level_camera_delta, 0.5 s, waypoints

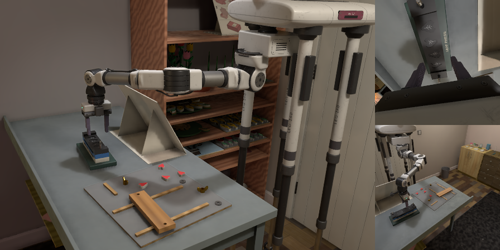R -354 549 1372, -1 100 0, 87 0 50, 63. Base. Camera 677, 1 35 94, 100 -3 0

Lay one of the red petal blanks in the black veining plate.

R597476422500491500471 B500500500
